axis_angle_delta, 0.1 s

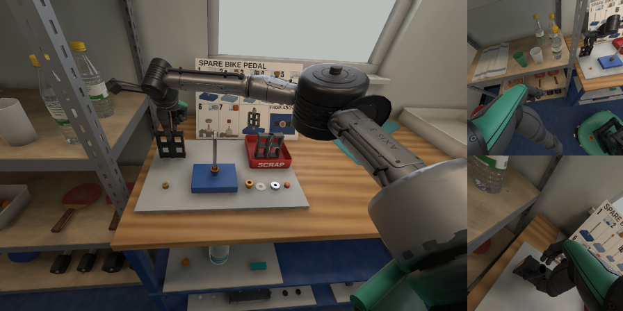R 682 -129 949, -1 1 -100, 92 -38 -1, 35, tips 15 21 124, 24 72 126, 6 72 125, -10 40 66, -21 39 59. L 401 345 1209, -31 -29 -91, -95 13 29, 96, tips 15 12 123, 21 -106 124, 4 -106 125, -13 -107 122, -28 -104 102. Base. Head -28 32. Camera 144 -43 1287, 67 -40 -63, -47 -88 7

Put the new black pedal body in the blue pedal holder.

right position: -0.1 -0.1 -1.0; rotation: -0.32 -0.48 0.82 0.5; gripper: 2.6; thumb: 0.0 0.4 0.0; index: 0.0 -0.6 0.0; middle: 0.0 -0.5 0.0; ring: 0.0 0.0 0.0; little: 0.0 0.0 0.0
left position: 0.0 0.0 0.0
base: 0.0 0.0 0.0
